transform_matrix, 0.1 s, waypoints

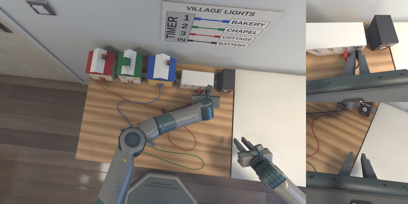R 551 -326 109, 50 13 -86, 26 -97 0, 28. L 794 -164 53, 55 -18 -82, 0 -98 21, 11. Base. Camera 486 72 1166, 20 4 -98, 11 -99 -2
right matrix: 0.828 0.258 0.498 0.551 0.220 -0.966 0.135 -0.326 0.516 -0.002 -0.857 0.109; gripper: 0.028
left matrix: 0.836 -0.005 0.549 0.794 0.111 -0.978 -0.179 -0.164 0.537 0.210 -0.817 0.053; gripper: 0.011
base: 0.000 0.000 0.000

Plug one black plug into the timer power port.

right matrix: 0.828 0.258 0.499 0.551 0.220 -0.966 0.135 -0.326 0.517 -0.002 -0.856 0.110
left matrix: 0.830 0.002 0.558 0.795 0.115 -0.979 -0.168 -0.163 0.546 0.203 -0.813 0.054; gripper: 0.022
base: -0.001 0.000 0.000
